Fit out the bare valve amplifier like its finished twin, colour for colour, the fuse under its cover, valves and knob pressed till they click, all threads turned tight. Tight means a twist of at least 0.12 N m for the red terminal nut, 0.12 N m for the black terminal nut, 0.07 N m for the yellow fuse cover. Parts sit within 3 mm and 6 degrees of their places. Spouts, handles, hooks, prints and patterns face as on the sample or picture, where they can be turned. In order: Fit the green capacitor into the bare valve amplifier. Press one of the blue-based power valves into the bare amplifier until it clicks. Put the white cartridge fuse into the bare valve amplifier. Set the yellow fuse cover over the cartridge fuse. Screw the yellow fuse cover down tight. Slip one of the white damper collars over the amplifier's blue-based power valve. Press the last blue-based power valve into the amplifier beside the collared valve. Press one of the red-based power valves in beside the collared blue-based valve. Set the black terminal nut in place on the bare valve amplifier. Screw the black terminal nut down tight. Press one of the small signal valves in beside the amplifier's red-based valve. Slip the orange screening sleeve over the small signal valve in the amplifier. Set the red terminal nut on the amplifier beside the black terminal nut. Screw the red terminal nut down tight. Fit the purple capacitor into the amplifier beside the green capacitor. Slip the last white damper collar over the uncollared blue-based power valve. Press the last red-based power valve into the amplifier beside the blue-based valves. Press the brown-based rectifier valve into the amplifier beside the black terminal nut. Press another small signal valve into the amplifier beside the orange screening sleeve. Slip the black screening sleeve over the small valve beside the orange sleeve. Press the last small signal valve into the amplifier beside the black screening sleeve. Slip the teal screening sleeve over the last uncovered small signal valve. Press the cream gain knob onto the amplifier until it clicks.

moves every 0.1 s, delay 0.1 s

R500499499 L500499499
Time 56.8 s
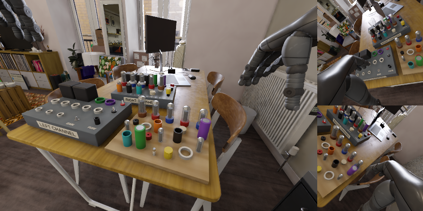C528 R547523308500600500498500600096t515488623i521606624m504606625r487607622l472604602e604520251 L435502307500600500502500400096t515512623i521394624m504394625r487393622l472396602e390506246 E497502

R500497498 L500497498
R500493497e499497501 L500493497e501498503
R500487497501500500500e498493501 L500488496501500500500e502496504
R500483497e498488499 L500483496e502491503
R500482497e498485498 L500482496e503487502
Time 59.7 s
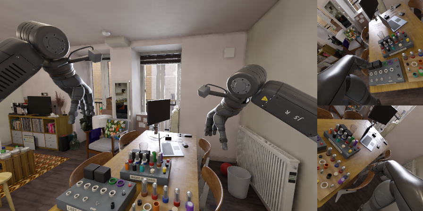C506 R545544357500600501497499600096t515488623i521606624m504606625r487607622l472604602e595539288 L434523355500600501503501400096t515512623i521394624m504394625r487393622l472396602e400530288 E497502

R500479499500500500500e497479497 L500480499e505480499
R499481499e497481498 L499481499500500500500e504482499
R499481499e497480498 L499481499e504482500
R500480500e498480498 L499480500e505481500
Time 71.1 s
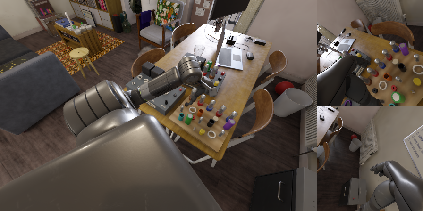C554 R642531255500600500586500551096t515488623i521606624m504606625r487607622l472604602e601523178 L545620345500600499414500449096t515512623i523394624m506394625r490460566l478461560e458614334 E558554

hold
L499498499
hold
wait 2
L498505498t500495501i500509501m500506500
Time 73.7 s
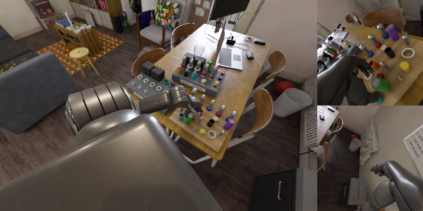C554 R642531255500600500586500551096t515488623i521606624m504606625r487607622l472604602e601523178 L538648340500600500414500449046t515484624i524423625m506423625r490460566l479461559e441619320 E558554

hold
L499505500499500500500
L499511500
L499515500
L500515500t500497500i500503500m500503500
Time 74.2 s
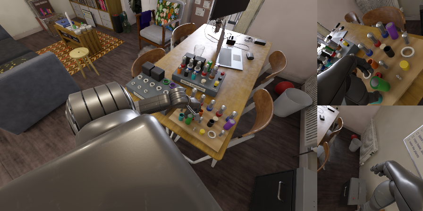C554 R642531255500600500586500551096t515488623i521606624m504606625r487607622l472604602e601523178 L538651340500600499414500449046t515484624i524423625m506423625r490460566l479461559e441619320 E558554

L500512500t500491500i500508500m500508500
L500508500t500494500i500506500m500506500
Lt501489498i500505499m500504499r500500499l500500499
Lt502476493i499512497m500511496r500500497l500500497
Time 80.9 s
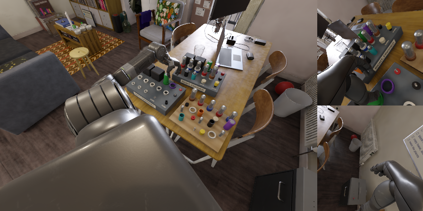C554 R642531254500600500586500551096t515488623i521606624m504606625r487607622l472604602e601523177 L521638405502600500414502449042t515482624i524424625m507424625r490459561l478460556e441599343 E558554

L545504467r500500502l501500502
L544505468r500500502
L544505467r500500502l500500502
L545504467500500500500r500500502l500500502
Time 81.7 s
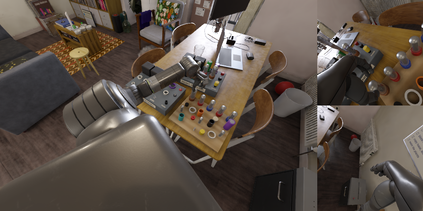C554 R642531255500600500586500551096t515488623i521606624m504606625r487607622l472604602e601523177 L556643379501600500414501449042t515482624i524424625m507424625r490459566l478461560e462610339 E558554

L541505470
L537504472500500501500
L529503478
L521502484
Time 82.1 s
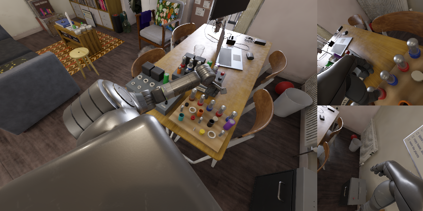C554 R641531255500600500586500551096t515488623i521606624m504606625r487607622l472604602e601523177 L572645367500600500414500449042t515482624i524424625m507424625r490460566l478461560e476614334 E558554

L513501489
L506500494
hold
hold
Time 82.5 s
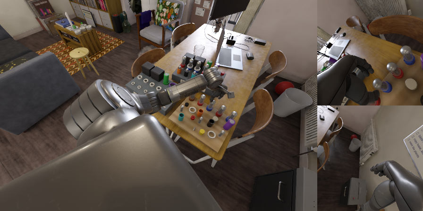C554 R641531254500600500586500551096t515488623i521606624m504606625r487607622l472604602e601523177 L577646363499600500414499449042t515482624i524424625m507424625r490460566l478461560e482615332 E558554

hold
hold
hold
L498500501
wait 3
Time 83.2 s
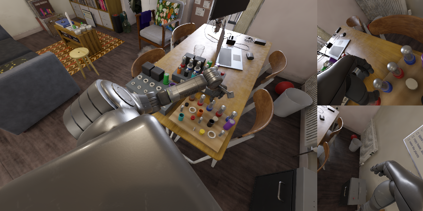C554 R641531254500600500586500551096t515488623i521606624m504606625r487607622l472604602e601523177 L577646363500600500414500449042t515482624i524424625m507424625r490460566l478461560e482615332 E558554

L499508499
L499516499
L498523499
L498521500t500498500i500503500m500502500
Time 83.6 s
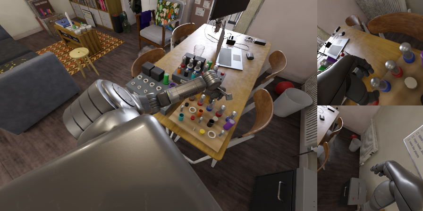C554 R641531254500600500586500551096t515488623i521606624m504606625r487607622l472604602e601523177 L577650363500600500414500449042t515482624i524424625m507424625r490460566l478461560e481616331 E558554

L499517499t500492500i500509500m500508500
L500508499t500489500i500512500m500512500
L499503499t500497500i500502500m500501500
Lt501485496i499508498m499506498r500500498l501500498
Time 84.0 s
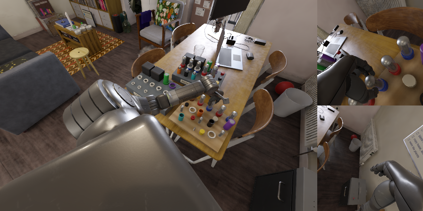C554 R641531254500600500586500551096t515488623i521606624m504606625r487607622l472604602e601523177 L577656363500600500414500449026t515475624i524433626m507433625r490460566l478461560e481617329 E558554

L499500499t503470489i498514495m499513494r500500497
Lt503467487i497518494m499516493r500500497l501500497
Lt502475491i498514495m500513495r500500497
L499497500t502474490i498516495m500514495r500500497l500500498
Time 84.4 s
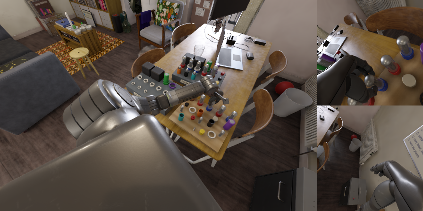C554 R641531254500600500586500551096t515488623i521606624m504606625r487607622l472604602e601523177 L576657363500600500414500449023t516471623i524434625m506433624r490460563l479461557e481617329 E558554

L499488500t502473490r500500497l500500498
L499475500r500500497l500500498
L496459501
L492448504t502474490i497514495m499513495r500499497l500499498
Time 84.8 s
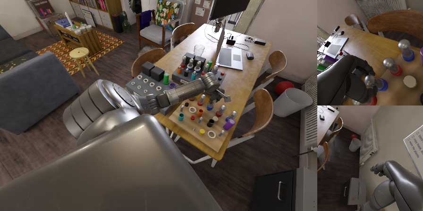C554 R641531254500600500586500551096t515488623i521606624m504606625r487607622l472604602e601523177 L576651363500600500414500449023t515471624i524434625m506433625r490460560l479460554e481616330 E558554

L484445508500499500500t503472489i497515495l500499498
L475449512500498500500t503471488i497516495m499515494l500499498
L463461518500496500500t503471489r499499499
L454473523500496500500t503472489m500514494l500499499
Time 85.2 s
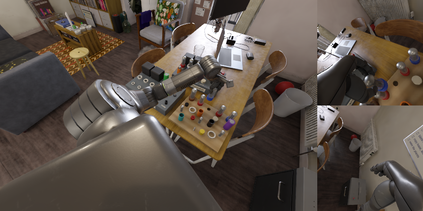C554 R641531254500600500586500551096t515488623i521606624m504606625r487607622l472604602e601523177 L569630367500600500415500447023t515471623i523434625m505433625r490459557l478459552e478612337 E558554

L449488525499495500500r500499499l500499499
L446497526499495500500t502473490i498516495m500513495r500498499
L446503526500495500500
L447505525500495501500t502474490i498515495e458496496
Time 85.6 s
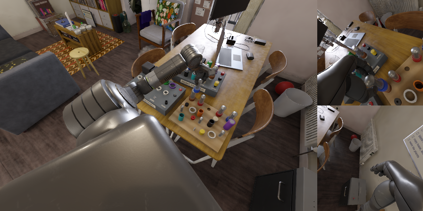C554 R641531254500600500586500551096t515488623i521606624m504606625r487607622l472604602e601523177 L549626378501600500419500441023t515471624i523434625m505433625r490457556l478458551e463609341 E558554

L446506526500495501500t502475491
L447506525500495500500
L446506526500495500500m501512495
L446506526500495500500
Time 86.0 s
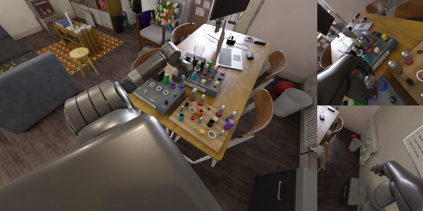C554 R642531255500600500586500551096t515488623i521606624m504606625r487607622l472604602e601523177 L527629389501600500424500436023t515471624i523434625m505433625r490457556l478458551e446607339 E558554

L447506526500495501500
L446506526501495501500
L447506525500495501500
L447506525500494500500
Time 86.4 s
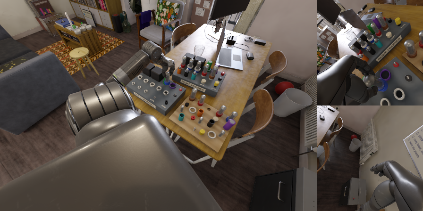C554 R642531255500600500586500551096t515488623i521606624m504606625r487607622l472604602e601523177 L506632401500600500428500431023t515472624i523434625m507433625r490457556l478458551e433604335 E558554

L446506526500494500500
L447506525501495500500
L452505523501496501500
L458505520500496501500
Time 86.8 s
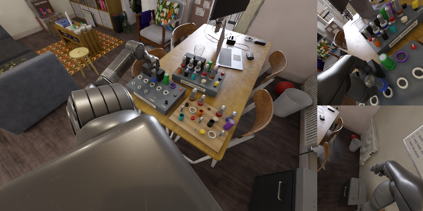C554 R642531255500600500586500551096t515488623i521606624m504606625r487607622l472604602e601523177 L485635412501600500433500425023t515472624i523434625m507433625r490457556l478458551e427602332 E558554

L469503515500497501500
L479502510500498500500
L489501505
L496502501t501475491i499514496
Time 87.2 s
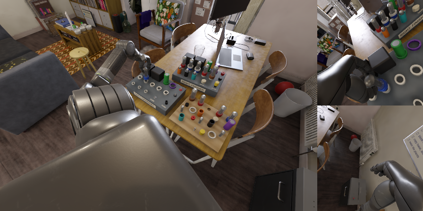C554 R642531254500600500586500551096t515488623i521606624m504606625r487607622l472604602e601523177 L473637418501600499436500423023t515472624i523434625m507433625r490457556l478458551e425601332 E558554

L500500499501499501500
hold
hold
hold
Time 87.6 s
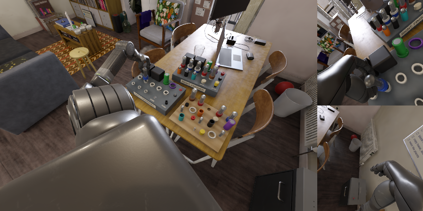C554 R642531254500600500586500551096t515488623i521606624m504606625r487607622l472604602e601523177 L473637418500600500437500422023t515472624i525434625m507433625r490457556l478458551e424601331 E558554

Lt502477492i497513496m499512496
L501499499
L502498498
hold
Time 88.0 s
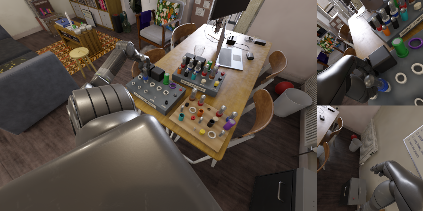C554 R642531254500600500586500551096t515488623i521606624m504606625r487607622l472604602e601523177 L473637418500600500437500422023t515472624i524434625m506433625r490457556l478458551e425601331 E558554

hold
hold
L500501499
L500503499499500500500t503472489i498516495m499514494
L500505498t504464484i497520493m499518492
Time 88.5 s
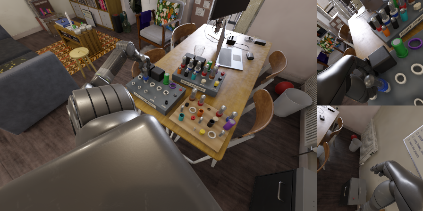C554 R642531254500600500586500551096t515488623i521606624m504606625r487607622l472604602e601523177 L473637418500600500437500422023t515472624i524434625m506433625r490457556l478458551e425601331 E558554

L500505499t504463483
L500505499t504462482i497522492m500521491
L500504499
L500507498i496522492
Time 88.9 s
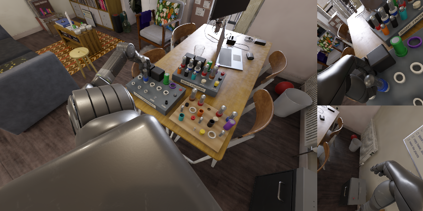C554 R642531254500600500586500551096t515488623i521606624m504606625r487607622l472604602e601523177 L473640418500600499437499422022t515471624i524435625m506433625r490457556l478458551e425601331 E558554

L499510498t505462483i495520493m497520492
L499511498t506463483
L498514497
L498516497t506464485i497520493m500518493
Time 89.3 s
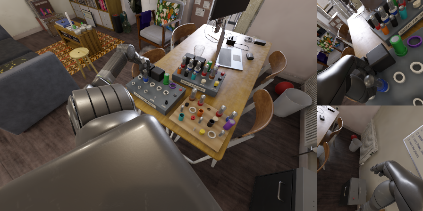C554 R642531255500600500586500551096t515488623i521606624m504606625r487607622l472604602e601523178 L473641418500600500437500422022t514471624i524435625m505434625r490457556l478458551e425602331 E558554

L498516497499500501500t506465485
L498517497t505465485i497519493
hold
hold
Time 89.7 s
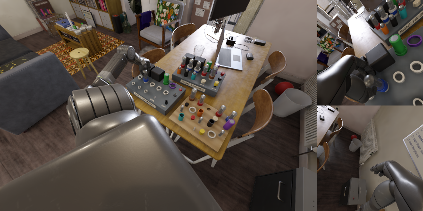C554 R642531255500600500586500551096t515488623i521606624m504606625r487607622l472604602e601523179 L473642419500600501437501423022t514471624i524435625m504434625r490457556l478458551e425603331 E558554

hold
L499509498499500500500t502481494i499510497m501509497
L500502499t500499500i500500501m500501500
L500501499500500500500t500501500i500499500m500499500
L500500499t500501500i500499500
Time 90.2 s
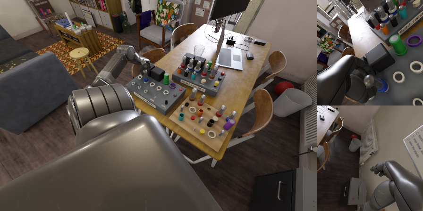C554 R642531255500600500586500551096t515488623i521606624m504606625r487607622l472604602e601523178 L473642418500600501437501423025t514473624i524433626m505433625r490457556l478458551e425603330 E558554

Lt500501500i500498500m500498500
L500497499t500502500i500498500m500498500
L501488499t501508500i500492499m500492500r500501504l501502502
L502478498t501499500i500503499m502502500r500503510l501503509
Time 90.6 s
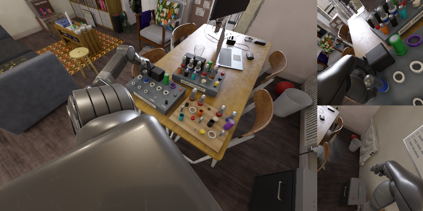C554 R642531255500600500586500551096t515488623i521606624m504606625r487607622l472604602e601523177 L473642418500600501437501423029t514475624i524431626m504430625r490457556l478458551e425603330 E558554

L509471489t501496501
L517473478t501495500i500504500m501505500
L527484467t500499500
L533499460499500500500t501488497i499505499m500506498r500500499l500500499
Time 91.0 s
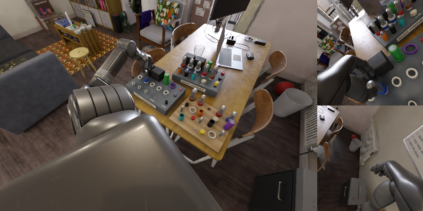C554 R642531254500600500586500551096t515488623i521606624m504606625r487607622l472604602e601523177 L478632412500600502437502423026t515473624i524433625m506432625r490460566l479461560e423601329 E558554

L535510457t500499500i500501500m500502500r500500501l500499500
L535513457t501495499i500503500m500503499r500499500l500500499
L536515457t501486496i499507499m500507498r500499498l500499498
L535514458t500500501i500499500m500501500r500500499l501500500
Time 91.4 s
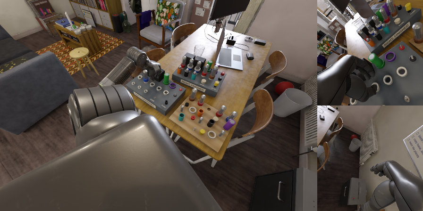C554 R642531255500600500586500551096t515488623i521606624m504606625r487607622l472604602e601523177 L491636395500600501437501422016t516467623i524436625m506436624r490459566l478461559e423607323 E558554

L535514458t499507502i500498501m500497502r500501501
L535515458i501496501l500500501
L536516457m500498501r500500501l500500501
L535515458
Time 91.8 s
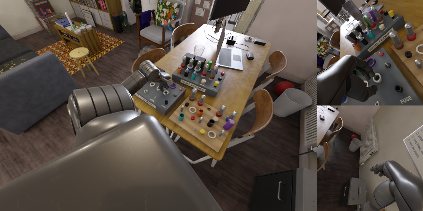C554 R642531255500600500586500551096t515488623i521606624m504606625r487607622l472604602e601523178 L505642378500600501437501423020t515470624i524435625m506435626r490460566l479461559e427614317 E558554

L535515458
L535515458
L535515458499500500500
L535515458
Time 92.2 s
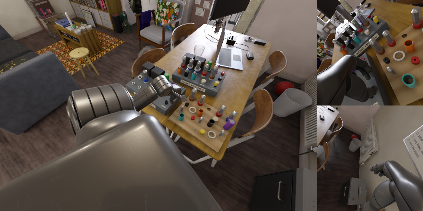C554 R642531255500600500586500551096t515488623i521606624m504606625r487607622l472604602e601523178 L519648361500600501437501422021t515471624i524435625m506435626r490460566l479461560e434621310 E558554

L535516458
L534515459
L534515458
L533515460
